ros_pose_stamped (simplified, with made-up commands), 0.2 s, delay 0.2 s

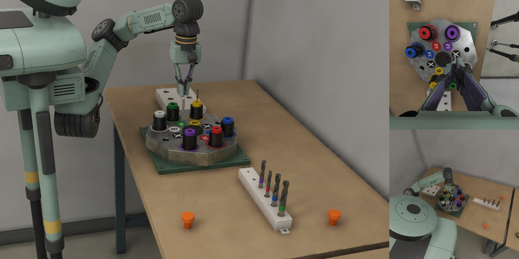R 550 -36 225, -1 0 -100, -98 19 1, 7. Base. Camera -100 -1281 787, 44 78 -44, 88 -46 5
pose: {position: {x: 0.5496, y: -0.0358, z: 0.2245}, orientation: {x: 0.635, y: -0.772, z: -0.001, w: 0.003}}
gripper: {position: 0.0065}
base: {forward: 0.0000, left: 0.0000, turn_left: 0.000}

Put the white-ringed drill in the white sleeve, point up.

pose: {position: {x: 0.5164, y: 0.0446, z: 0.2207}, orientation: {x: 0.635, y: -0.772, z: -0.006, w: 0.004}}
gripper: {position: 0.0000}
